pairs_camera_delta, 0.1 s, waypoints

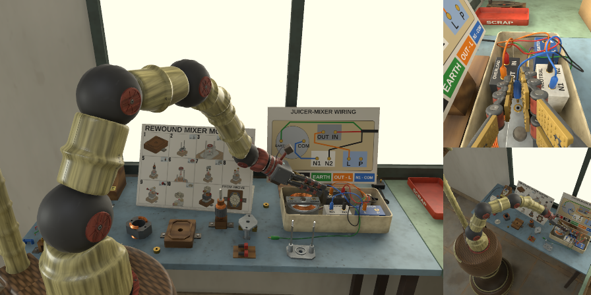R 324 134 1266, 89 40 22, 4 41 -91, 10. Base. Camera 792, -2 -90 -44

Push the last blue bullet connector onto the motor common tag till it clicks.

position x=-3 y=+8 z=+2 grip=-10 | base forward=+0 left=+1 turn_left=+0.0
